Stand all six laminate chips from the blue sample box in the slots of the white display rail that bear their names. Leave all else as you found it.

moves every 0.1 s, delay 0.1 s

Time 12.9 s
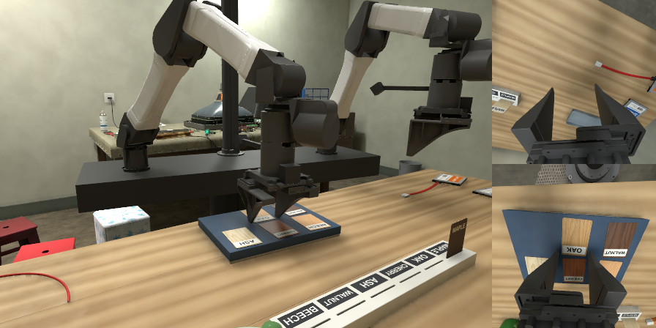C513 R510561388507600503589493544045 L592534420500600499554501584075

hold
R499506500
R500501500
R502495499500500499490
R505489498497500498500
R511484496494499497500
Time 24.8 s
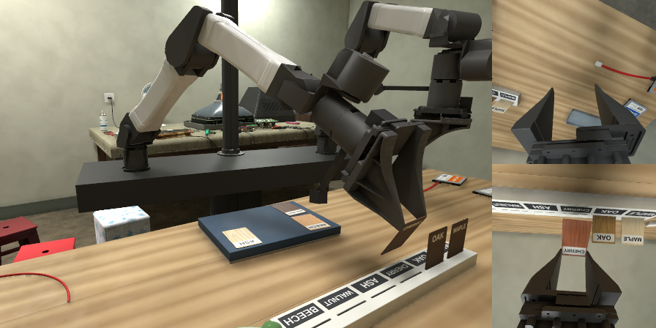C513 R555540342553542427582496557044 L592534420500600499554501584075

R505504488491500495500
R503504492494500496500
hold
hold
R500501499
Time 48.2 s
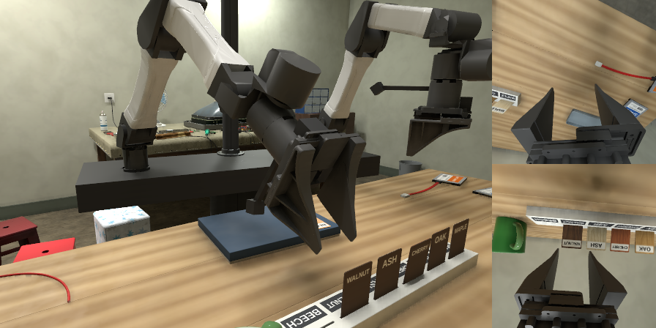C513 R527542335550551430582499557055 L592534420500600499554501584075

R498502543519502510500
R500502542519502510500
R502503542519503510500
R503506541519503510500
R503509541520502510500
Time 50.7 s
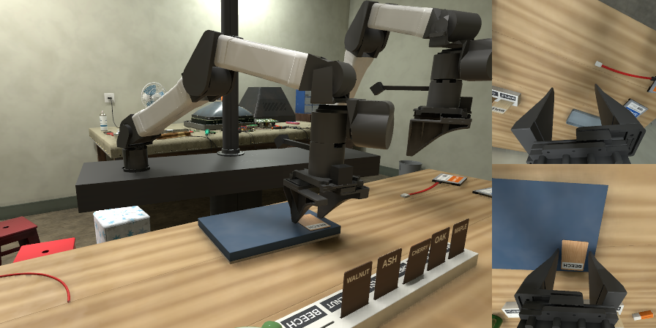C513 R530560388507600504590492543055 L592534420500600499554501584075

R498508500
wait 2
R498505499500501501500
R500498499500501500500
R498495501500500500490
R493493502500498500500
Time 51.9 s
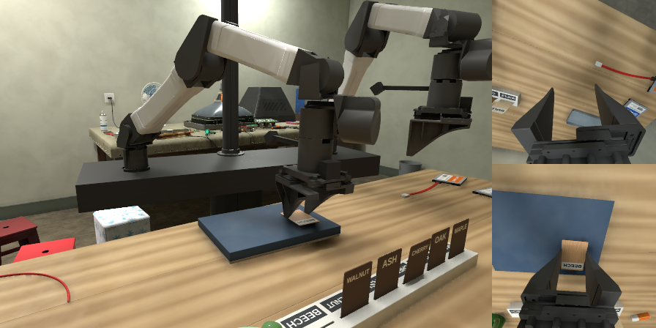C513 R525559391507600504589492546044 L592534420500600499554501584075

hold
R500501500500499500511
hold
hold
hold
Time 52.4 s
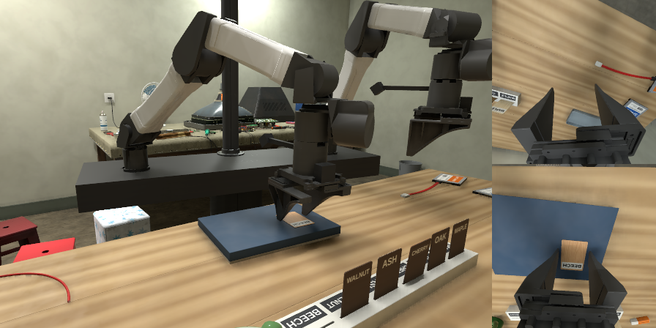C513 R524560392507600504588492547055 L592534420500600499554501584075

R500499498
R501496496
R504494492
R506495488
R507497486
R507498486
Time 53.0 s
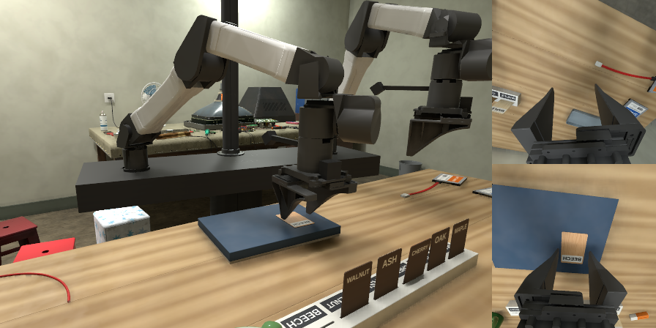C513 R525558388507600504588492547055 L592534420500600499554501584075

R506499487
R504499490
R501500494
hold
hold
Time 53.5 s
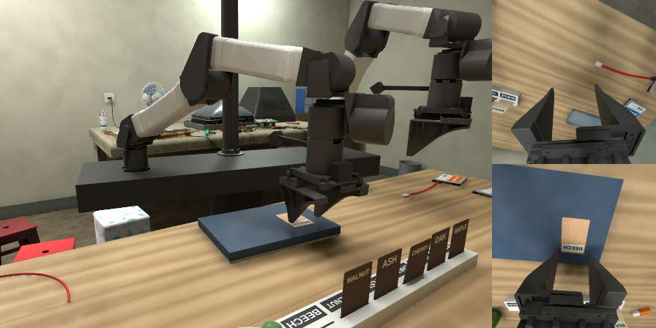C513 R528558383507600504588492548055 L592534420500600499554501584075

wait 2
R499504499
R499508498500501501500
R498512499
R497513499500500502500
R497510500
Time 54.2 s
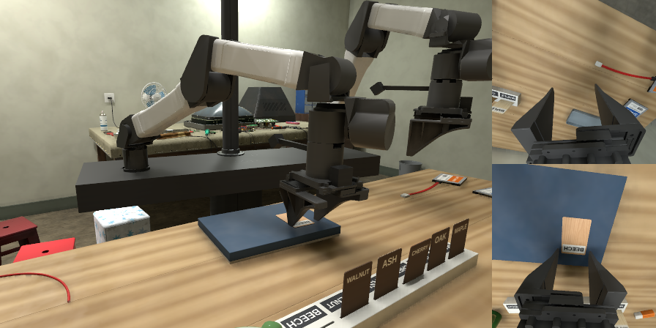C513 R528560383506600504588492547055 L592534420500600499554501584075

R497509500500500502482
hold
hold
R498508499
R499507498
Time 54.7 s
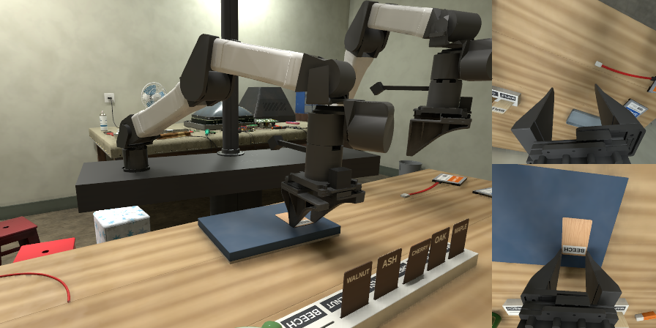C513 R527560383506600504588493547044 L592534420500600499554501584075

R500501498499500500490
R502495497498500499500
R501488494496500497500
R499482489493500496500
R496478480489499494500
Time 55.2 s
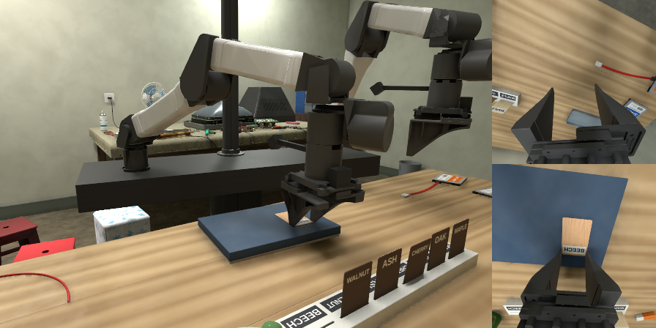C513 R527559383505600502587495549044 L592534420500600499554501584075

R494478470486499492500
R492478461483499490500
R491479457481499490500
R490480455480499490500
R490482454480499489500
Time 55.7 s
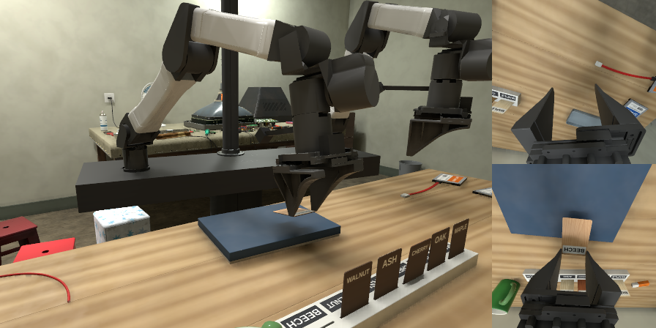C513 R525549369519596482586492550044 L592534420500600499554501584075

R490485454481499489500
R490487454481499489500
R490489455480499489500
R491491456480499490500
R492492457480499490500
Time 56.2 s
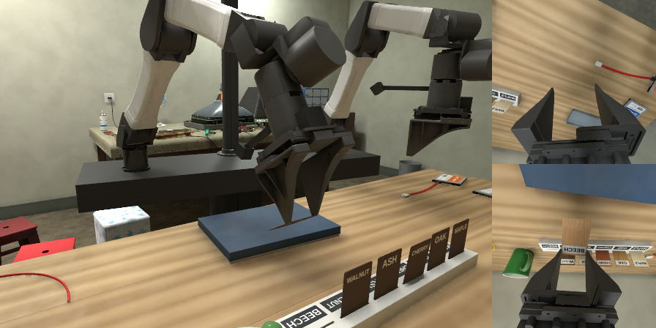C513 R520542348536581454584493554044 L592534420500600499554501584075

R494493459481499490500
R496494459481499489500
R497496459481499489500
R500498460481499489500
R502501464483499491500
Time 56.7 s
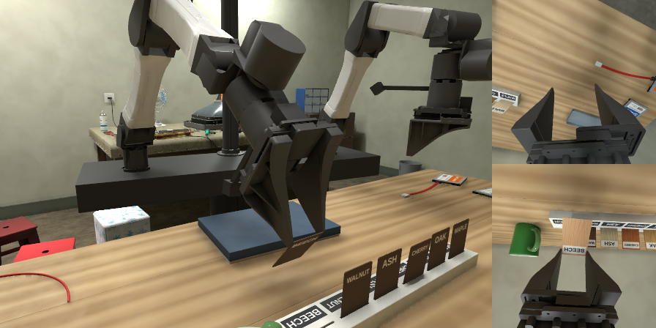C513 R518540329548556433582496556044 L592534420500600499554501584075

R504504470485499492500
R505505476487499493500
R505506484491500495500
R505505490494500497500
hold
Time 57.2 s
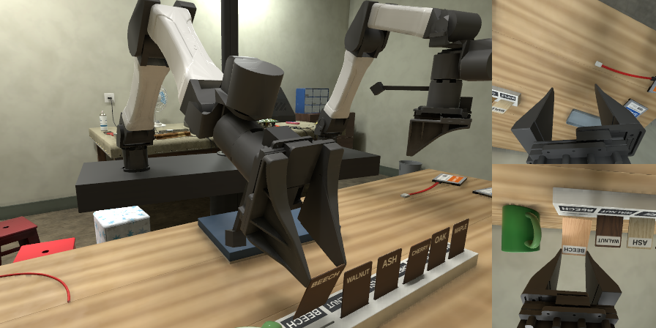C513 R520541316555533423581499558044 L592534420500600499554501584075

R501502498498500499500
hold
hold
R501503498499499500500
R501505497
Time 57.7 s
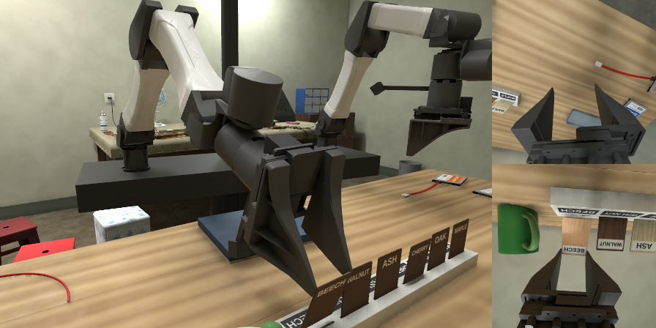C513 R520542314555530422582499558044 L592534420500600499554501584075

R501505497
R500504498
R499505498499500500500
R499505499
hold
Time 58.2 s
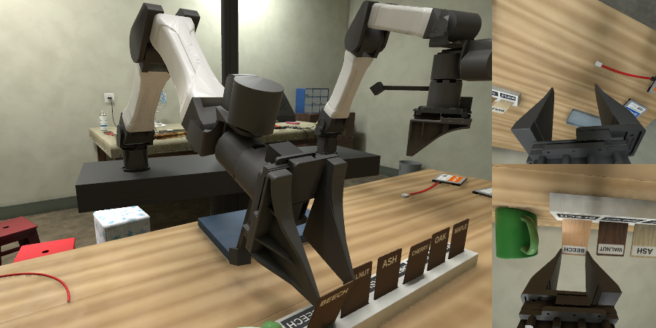C513 R520544313556529422581500558044 L592534420500600499554501584075

R498504501
hold
hold
R499505501501500501509
hold
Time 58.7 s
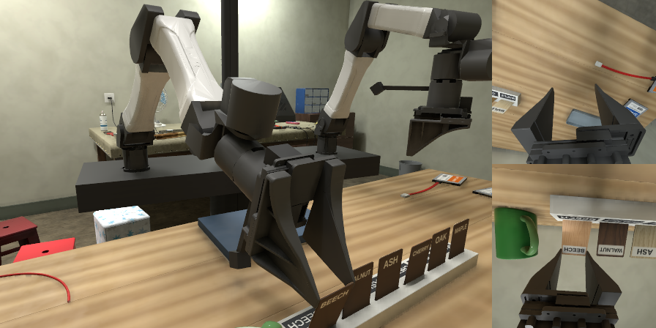C513 R520544313556528422581500558044 L592534420500600499554501584075

hold
R499503503501500502500
R499503505502500503509
R497503507503500504500
R496504508503500505500
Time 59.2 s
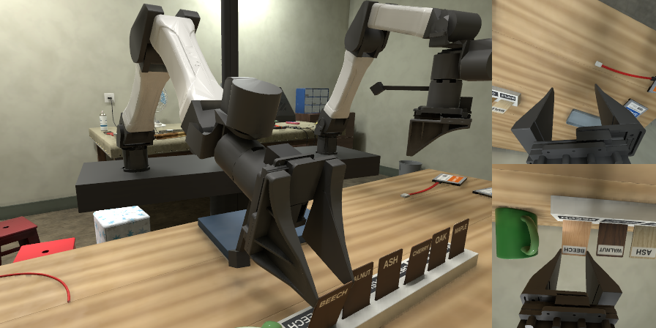C513 R520544314556529422581500559045 L592534420500600499554501584075

R495505509503500505500
R494506509
R494507508
R496507507
hold
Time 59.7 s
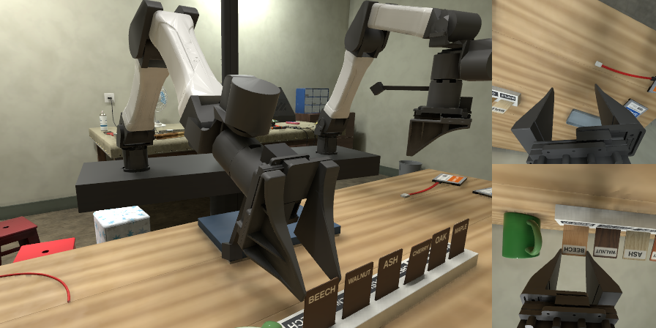C513 R518545317555533423581502559045 L592534420500600499554501584075

hold
R499503502501500501510
hold
hold
hold
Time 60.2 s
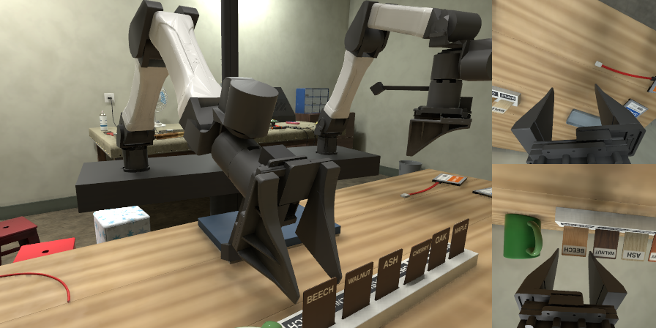C513 R518546318555533423581502559055 L592534420500600499554501584075

hold
R498498503502500502500
R496494506503501502500
R492488512506501504500
R487484519510502506520
R483479526513502508500
R479475530516502509500
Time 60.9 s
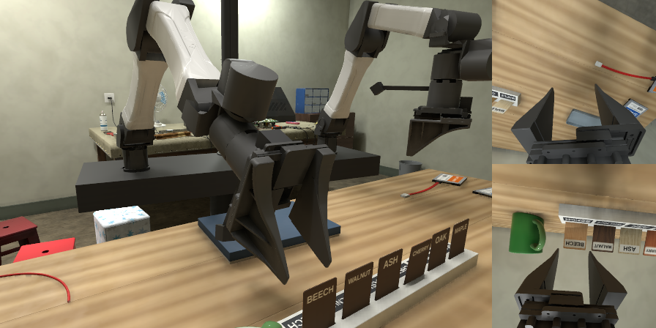C513 R516542322552541425581502558063 L592534420500600499554501584075

R478473533517502510500
R480473534517502510500
R481476530515503509500
R484480525512502508500
R488484519509502506500
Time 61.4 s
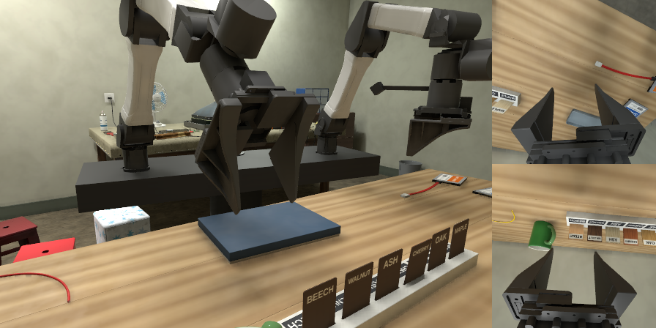C513 R506530336542566437583500555075 L592534420500600499554501584075

R491489514507501504500
R495493508504501502500
R498496504
hold
hold
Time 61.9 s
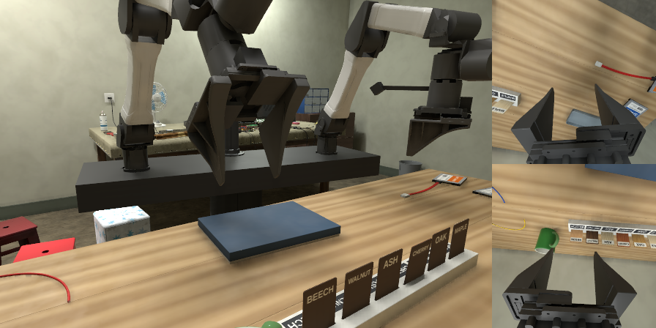C513 R503526342536574444584500554075 L592534420500600499554501584075

hold
hold
hold
hold
hold
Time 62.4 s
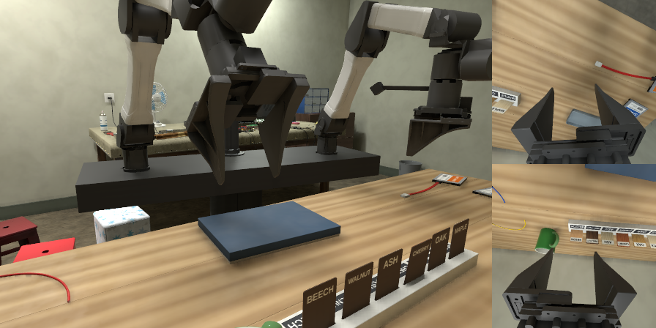C513 R503526342536574444584500554075 L592534420500600499554501584075

hold
hold
hold
hold
hold
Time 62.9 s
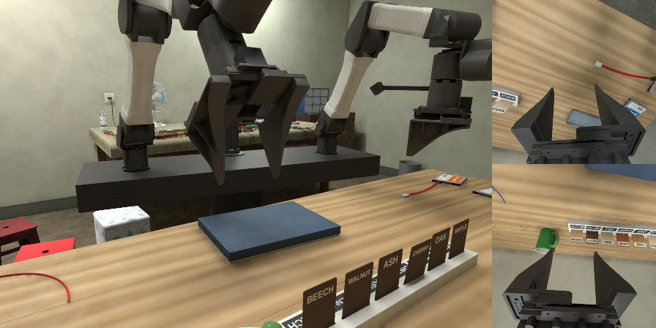C513 R503526342536574444584500554075 L592534420500600499554501584075

done
